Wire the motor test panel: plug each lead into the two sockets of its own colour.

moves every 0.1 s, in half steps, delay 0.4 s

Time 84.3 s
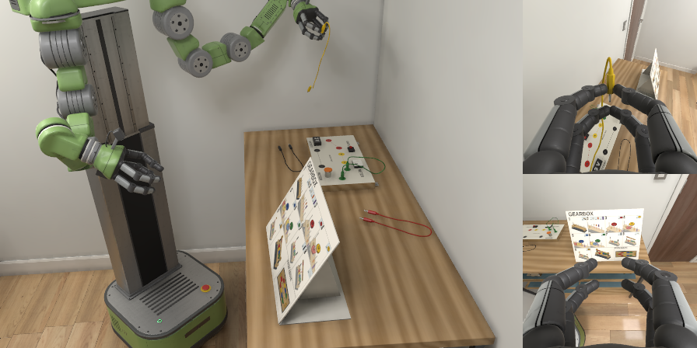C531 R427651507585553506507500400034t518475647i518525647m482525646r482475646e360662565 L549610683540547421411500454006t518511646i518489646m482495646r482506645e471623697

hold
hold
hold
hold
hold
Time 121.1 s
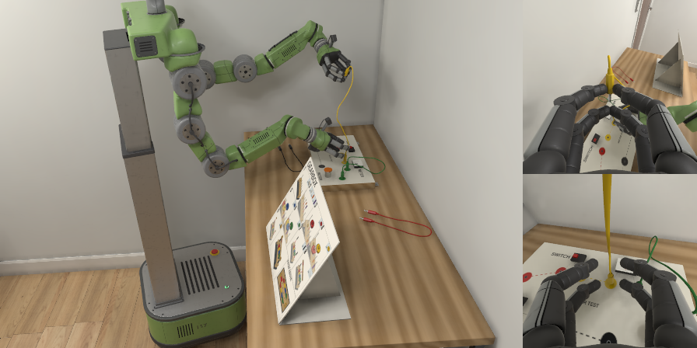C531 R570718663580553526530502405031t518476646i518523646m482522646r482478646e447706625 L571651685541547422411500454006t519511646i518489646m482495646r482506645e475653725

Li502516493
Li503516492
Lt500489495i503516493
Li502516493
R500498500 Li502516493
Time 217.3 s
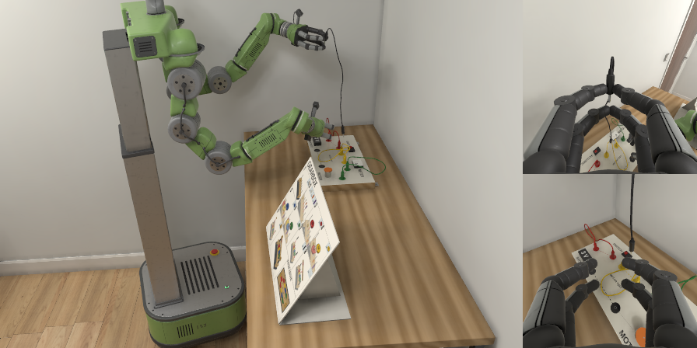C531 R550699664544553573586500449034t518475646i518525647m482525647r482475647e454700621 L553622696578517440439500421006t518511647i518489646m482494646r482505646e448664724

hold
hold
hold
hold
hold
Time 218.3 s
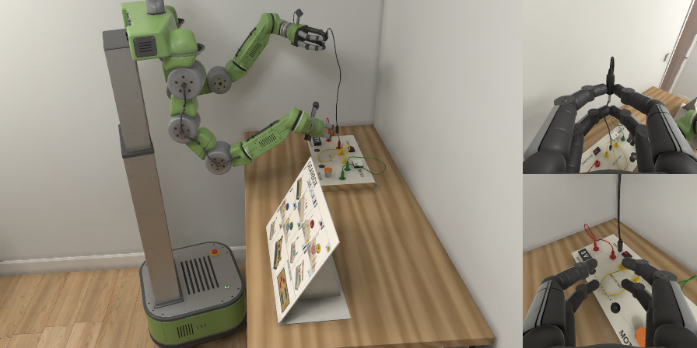C531 R550699664544553573586500449034t518475646i518525647m482525647r482475647e454700621 L553622696578517440439500421006t518511647i518489646m482494646r482505646e448664724

hold
hold
hold
hold
hold
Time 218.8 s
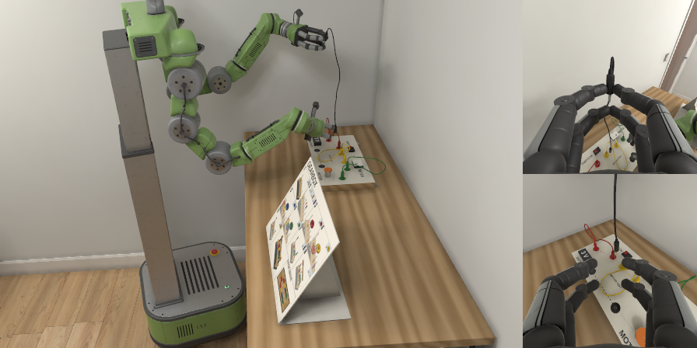C531 R550699664544553573586500449034t518475646i518525647m482525647r482475647e454700621 L553622696578517440439500421006t518511647i518489646m482494646r482505646e448664724

hold
hold
hold
hold
hold
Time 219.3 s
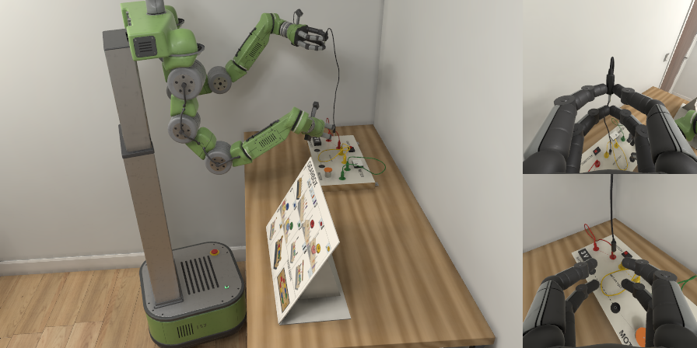C531 R550699664544553573586500449034t518475646i518525647m482525647r482475647e454700621 L553622696578517440439500421006t518511647i518489646m482494646r482505646e448664724

hold
hold
hold
hold
hold
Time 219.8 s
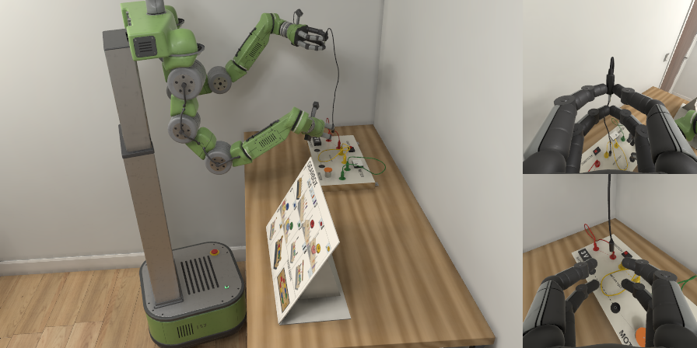C531 R550699664544553573586500449034t518475646i518525647m482525647r482475647e454700621 L553622696578517440439500421006t518511647i518489646m482494646r482505646e448664724

hold
hold
hold
hold
hold
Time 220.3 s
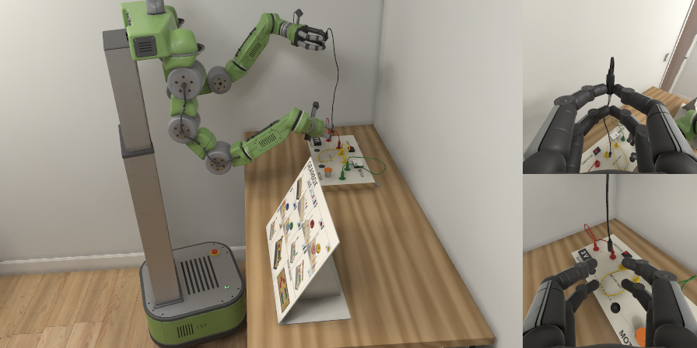C531 R550699664544553573586500449034t518475646i518525647m482525647r482475647e454700621 L553622696578517440439500421006t518511647i518489646m482494646r482505646e448664724

hold
hold
hold
hold
hold
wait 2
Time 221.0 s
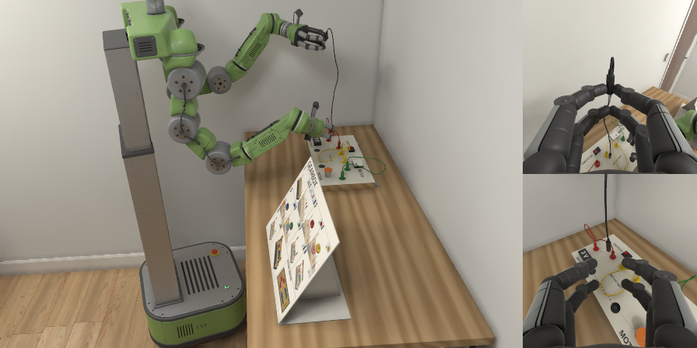C531 R550699664544553573586500449034t518475646i518525647m482525647r482475647e454700621 L553622696578517440439500421006t518511647i518489646m482494646r482505646e448664724

R500510508t500497500i500503500m500503500r500496500 L492506504
R504522518t500492500i500508500m500508500r500492500 L488514510
R506534528 L488528514
R508540534502500500500r500495500 L488542514
R508546536 L492556510
R508544536 L496562504i499515493
R508542534502500498500 L496560500
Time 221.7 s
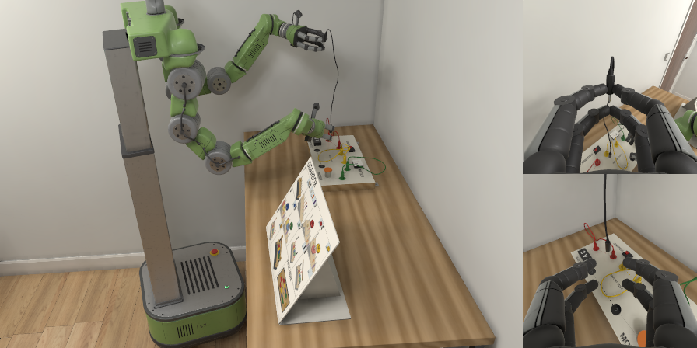C531 R551701666544553573586500449040t518472646i518528647m482528647r482472647e454700621 L552624697578517440439500421006t518511647i518489646m482494646r482505646e447665724

R508538530 L496552498
R504530522 L498540498
R502520516 L498528500
R500510508 L498514500
hold
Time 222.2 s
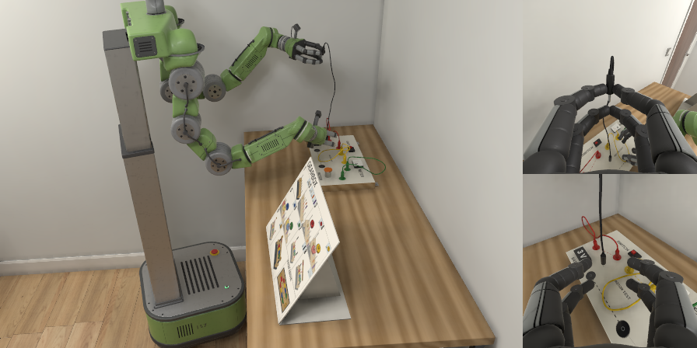C531 R554713676543552574586501449050t518467646i518533647m482533647r482467647e453702623 L550638699578517440439500421006t518511647i518489646m482494646r482505646e441673723

R498498500
hold
R498498502502500500500t500503500i500496500m500497500r500503500
R498498516510500504500t500508500i500494500m500495500r500508500
R498500532520498510500t500510500m500494500r500505500
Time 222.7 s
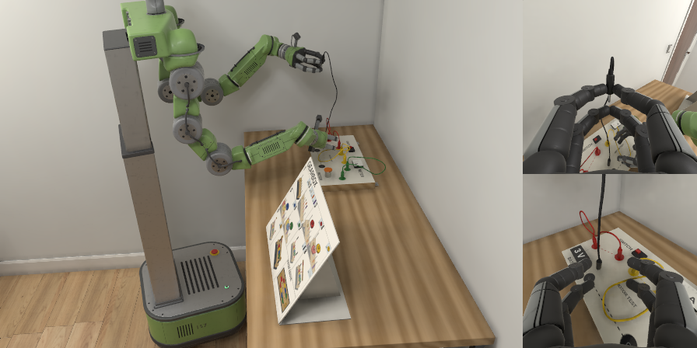C531 R555718679544551574586501449050t518467646i518533647m482533647r482467647e453703624 L551645699578517440439500421006t518511647i518489646m482494646r482505646e439676723

R503500544522498510500t500505500i500494500m500494500r500505500
R507500546520500508500t500503500i500494500m500494500r500505500
R508498540512500506500t500503499i500493498m500494498r500506498
R508496528t500515495i500480493m500480493r500520493
R506494514t500502500i500495499m500495499r500504499
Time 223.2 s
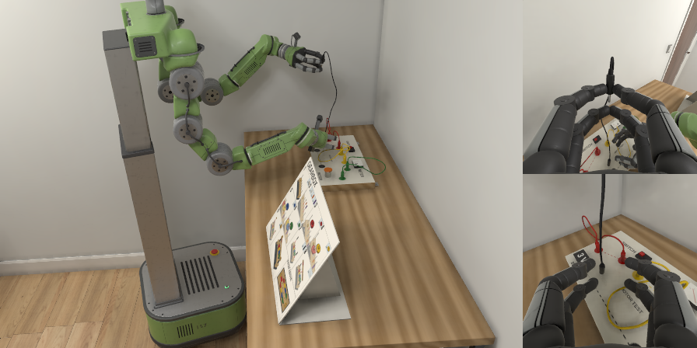C531 R555718683542547578586507450039t518474647i518529647m482529647r482473647e454703624 L550644699578517440439500421006t518511647i518489646m482494646r482505646e439676723

Rt500497502i500504502m500503502r500496502
R498498500t500492503r500491504
Rt500501501i500500502m500501502r500499502
Rt500505500i500495500m500496500r500504500
Rm500495500r500505500
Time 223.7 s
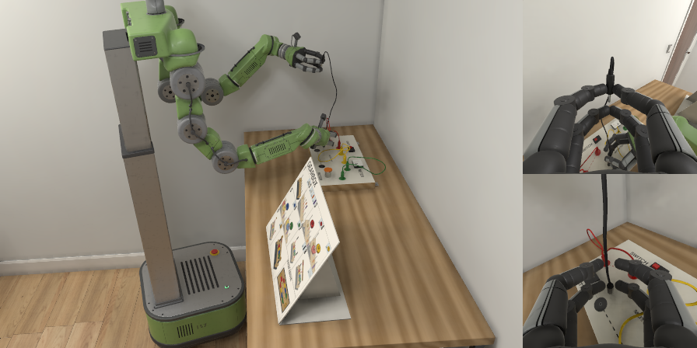C531 R557718692539541582586516451014t518485644i518514644m482515643r482485643e458702626 L551645699578517440439500421006t518511647i518489646m482494646r482505646e439676723

Rt500505500i500494500m500495500r500505500
Rt500505500i500495500m500495500r500504500
Rt500505500i500495500m500495500r500505500
Rt500505500i500496500m500495500r500505500 Li499515493
Rt500501500i500499500m500499500r500502500 Li499515493
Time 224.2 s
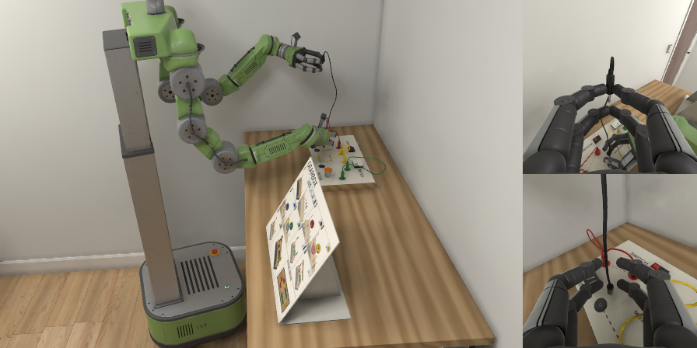C531 R558718692539541582586516451018t518483647i518517647m482517647r482482646e458702626 L551644699578517440439500421006t518511647i518489646m482494646r482505646e439676723

Rt500508497i500488495m500488495r500511496 Li499515493
Rt500501500i500499500m500498500r500502500 Li499515493
Rt500506498i500492497m500492497r500508497 Li499515493
Rt500498501i500503502m500501501r500500501 Li499515493
Ri500503501 Li499515493
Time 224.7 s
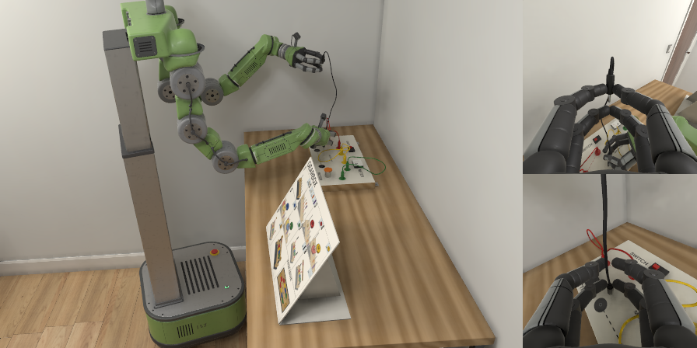C531 R558718692539541582586516451005t518490647i518511647m482511647r482488647e458702626 L551644699578517440439500421006t518511647i518489646m482494646r482505646e439676723

Li499515493
Li499515493
Rr500501500 Li499515493
Rm500499500 Li499515493
R498498500 L496498500i499515493
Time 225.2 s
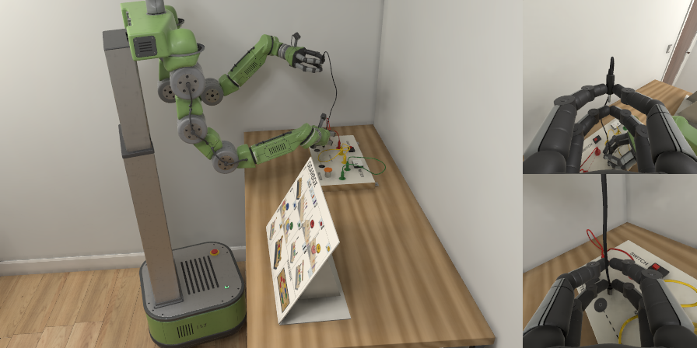C531 R558718692539541582586516451000t518491646i518508646m482510647r482490647e458702626 L551644699578517440439500421006t518511647i518489646m482494646r482505646e439676723

R498488500 L494492498500496500500i499515493
R496476500r500502499 L494482498500492500500i499515493
R484456504490504498500 L494474498500492500500i499515493
R470444510480510496500 L492472498500492500500i499515493
R466444514476514492500m500498499e478500510 L492472502500492498500i499515493
R468454514478514492500e480500510 L492474506500492498500i499515493
R480470510486510494500e486500508 L494478506500492500500i499515493
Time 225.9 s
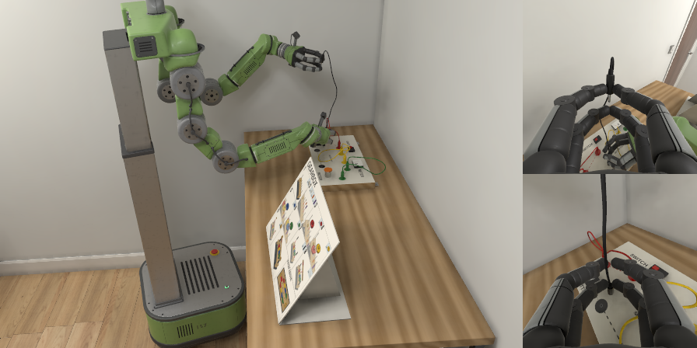C531 R558715692539541582586516451003t518491647i518510647m482510647r482490647e458702626 L550643699580517442441500419006t518511647i518489646m482494646r482505646e438676722

R490486506492506496500e492498504 L496482504500492500500t501488494i499515493
Re496502502 L498492500500494500500i499515493
R498498500m500498499 Li499515493
Li499516493
Lt500489495i499516493
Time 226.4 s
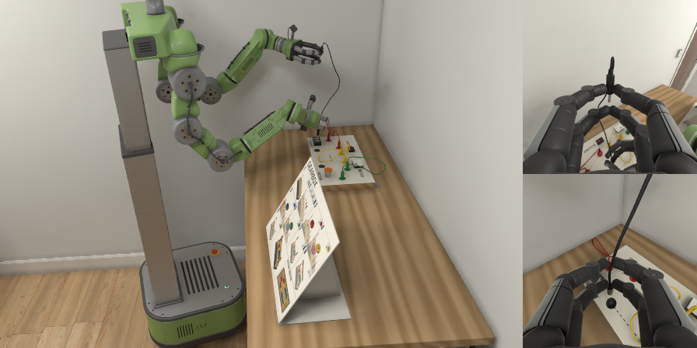C531 R551704694550552569580502441003t518491647i518510647m482510647r482490647e453701628 L549636700584517448447500415006t518511647i518489646m482494646r482505646e438674722

Li499516493
R496508498502500498500 L498506500
R494528494502500496500 L498524500
R492544490504500496500 L498538500
R490546488504500494500r500502499 L496540500
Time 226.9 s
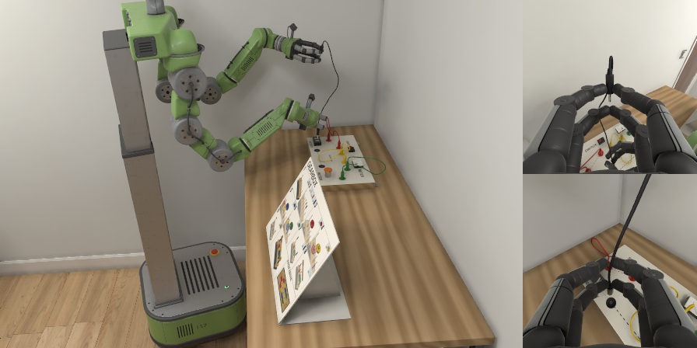C531 R551704695551553568580500440003t518491647i518510647m482510647r482490647e452702628 L549635700585517450449500414006t519510647i518488646m482494646r482505646e437674721

R490540492504500494500 L498532500
R494530496 L498524500
R498522500 L498518500
R500516502m500497499 L498514500
R500512504 L498512500
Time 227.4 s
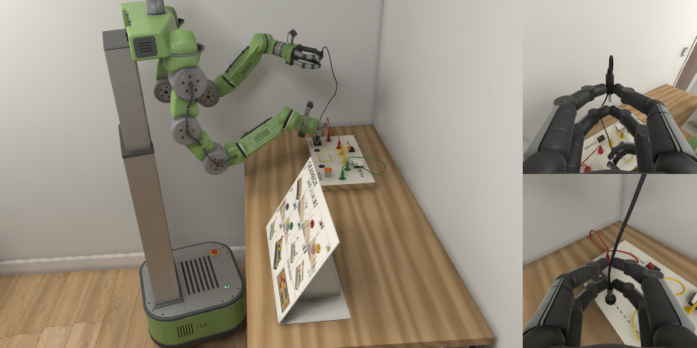C531 R549711693552550569580499440003t518491647i518510647m482510647r482490647e447704626 L549642700585517450449500414006t519510647i518488646m482494646r482505646e435677721

R500512502 L498512498
R498512500 L496510498
hold
L498500500
hold
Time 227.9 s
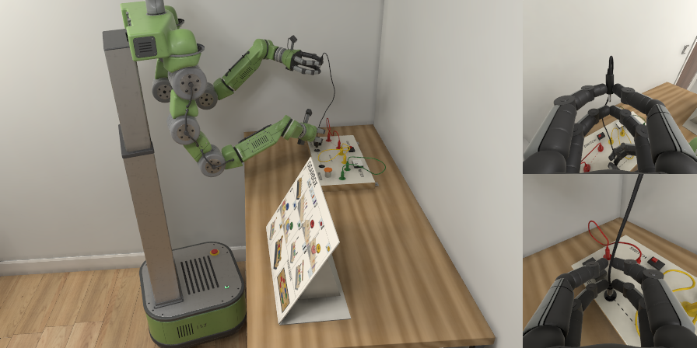C531 R549718693553548569580499440003t518491647i518510647m482510647r482490647e445705625 L549647700585517450449500414006t519510647i518488646m482494646r482505646e433680720

hold
R498502500
R498506500
R498510500r500503499
R498514498
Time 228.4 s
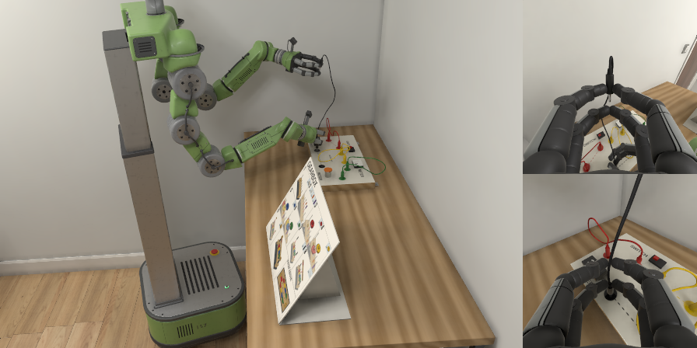C531 R549719693553548569580499440003t518491647i518510647m482510647r482490647e445705625 L549649700585517450449500414006t519510647i518488646m482494646r482505646e432680720

R498516498
R498518498
R498516498
R496520496
R496522496r500504499
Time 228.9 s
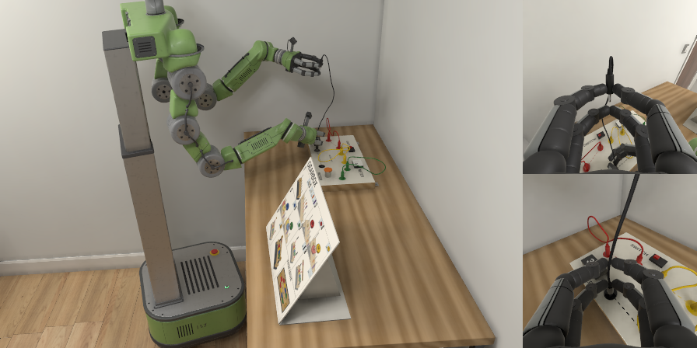C531 R549721693553548569580499440003t518491647i518510647m482510647r482490647e444705625 L549648700585517450449500414006t519510647i518488646m482494646r482505646e432680720

hold
hold
Rm500493498
Rr500506499
Rm500492497
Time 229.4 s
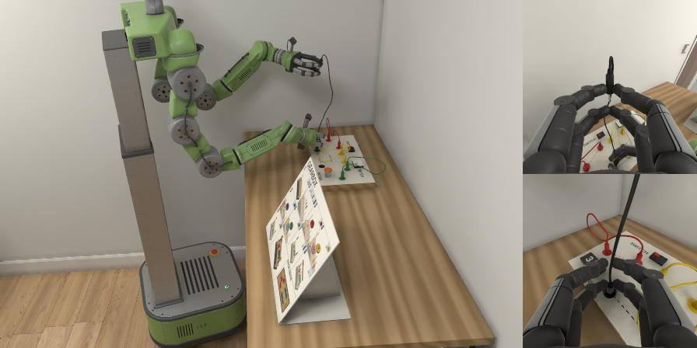C531 R549722692554548570580499440003t518491647i518510647m482512647r482489647e444706625 L549648700585517450449500414006t519510647i518488646m482494646r482505646e432680720

Rt500495500i500505500m500497497r500502498 L496500500
Rt500489500i500510500m500503498r500495498 L498506500
Rt500488500i500512500m500508498r500490498 L498512500
Rm500509499r500489499 L498516500t499489495i501516493
Rm500508500r500492500 L498516500i501516493
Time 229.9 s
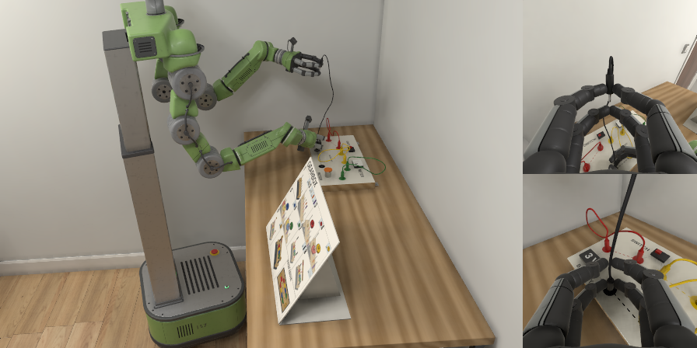C531 R549724692553549569580499440003t518491647i518510647m482512647r482488648e443706625 L549649700585517450449500414006t519510647i518488646m482494646r482505646e432680720

R498496498m500504501r500497501 L496512498i501516493
R498496496 L496508498i501516493
R494492494 Li501516493
R490486490 Li501516493
R486482484 Li501516493
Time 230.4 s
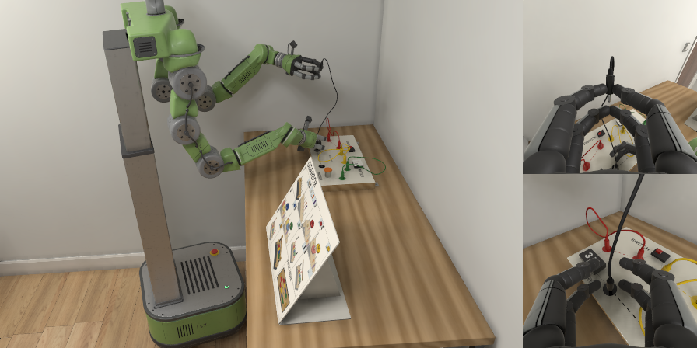C531 R549724692553549569580499440028t518478647i518522647m482521645r482478646e443706625 L549652700585517450449500414006t518510647i518489646m482494646r482505646e431682720

R484480480 L498498500i501516493
R484480482 Li501516492
R486482486 Li501516492
R490486490
R494490492
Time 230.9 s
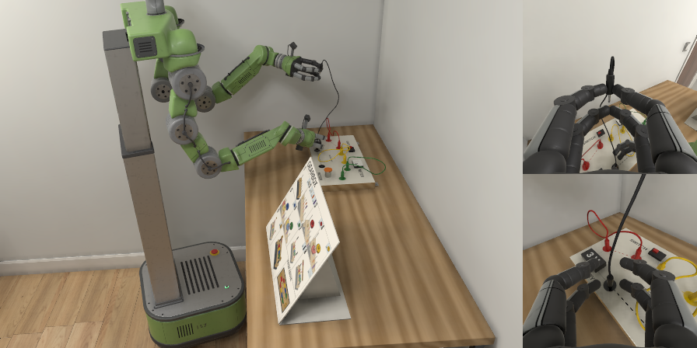C531 R547722690553549569580499440029t518478647i518522647m482522646r482478647e442706624 L549653700585517450449500414006t518510647i518489646m482494646r482505646e430682720

R496496496
hold
hold
R498496502
R498494502
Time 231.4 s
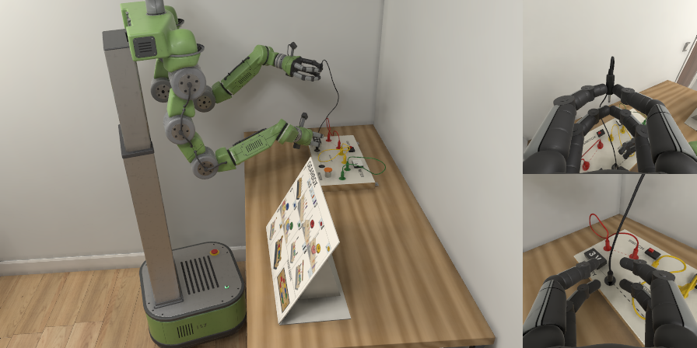C531 R545718687553548569580499440029t518478647i518522647m482522646r482478647e439706623 L549653700585517450449500414006t518511647i518489646m482494646r482505646e431682720

R500492502
R500494502
hold
R498498500
Rt500503500i500497500m500498500r500503500
Rt500505500i500495500m500496500r500505500
R498498500t500505500i500495500r500505500
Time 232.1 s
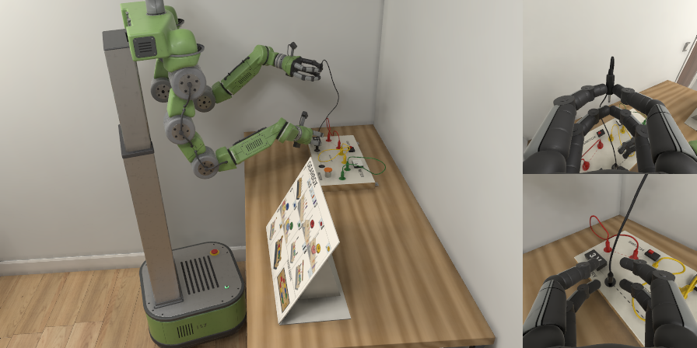C531 R545717687553549569580499440029t518478647i518522647m482522646r482478647e439705623 L549653700585517450449500414006t518511647i518489646m482494646r482505646e431682720

Rt500505500i500495500m500496500r500505500
Rt500505500i500495500m500496500r500505500
Rt500505500i500495500m500496500r500505500
Rt500505500i500495500m500496500r500505500
Rt500505500i500495500m500496500r500505500
Rt500505500i500495500m500496500r500505500
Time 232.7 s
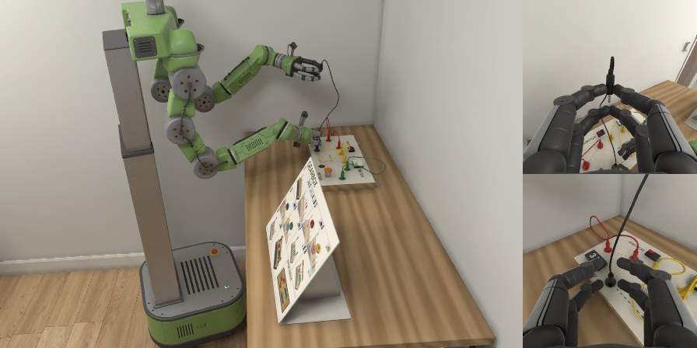C531 R545717687553549569580499440018t518483647i518517647m482519646r482483647e439705623 L549653700585517450449500414006t518511647i518489646m482494646r482505646e431682720

Rt500505500i500495500m500496500r500505500
Rt500505500i500495500m500496500r500505500
Ri500495500m500496500r500505500
Rm500496501
Rm500496500
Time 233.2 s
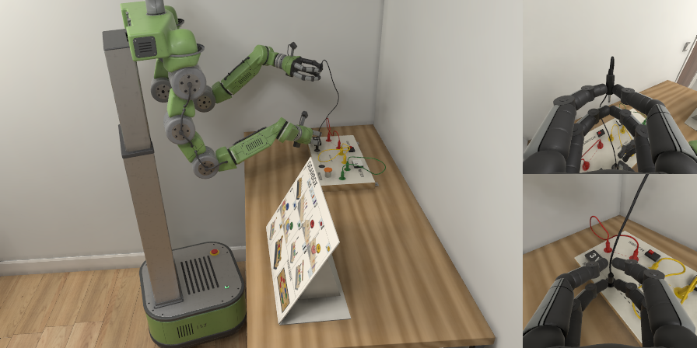C531 R545717687553549569580499440003t518491647i518510647m482513646r482490647e439705623 L549653700585517450449500414006t518511647i518489646m482494646r482505646e431682720

Ri500496498m500499499r500502499
Rt500505498i500493497m500496498r500506498
Ri500492497m500496498r500506497
Ri500492497m500495498r500506497
R502498506
R512498518r500505498
R518498526i500493497
R518500526t500510495i500485493m500487494r500513494
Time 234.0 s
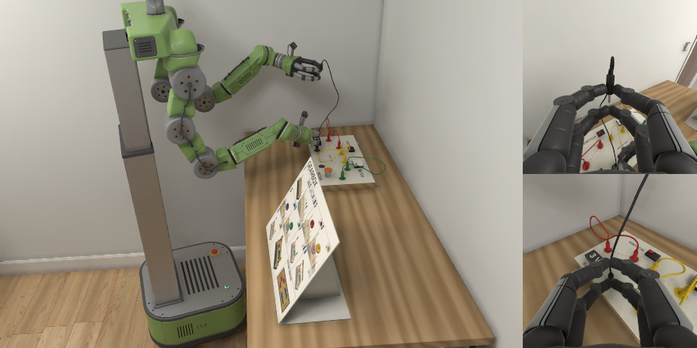C531 R545717687553549569580499440000t518494647i518507648m482508647r482496647e439705623 L549653700585517450449500414006t518511647i518489646m482494646r482505646e431682720

R514502520t500525484i500465476m500467479r500533477
R506506510t500537471i500451455m500453459r500547456
R500510502t500539468i500449449m500451454r500548451
R498512498t500537469i500449450r500548452
R498514498t500537470m500452455
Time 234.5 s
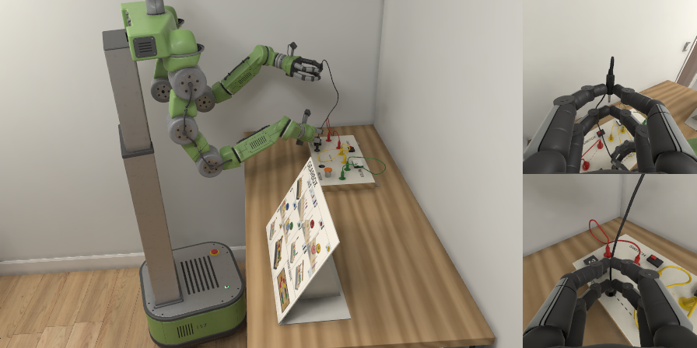C531 R548717692553549569580499440000t518495647i518506647m482508646r482496647e444705625 L549653700585517450449500414006t518511647i518489646m482494646r482505646e431682720

R498518498i500449450
R498520498
R496522496r500547453
R496526494
R494530494498500502500
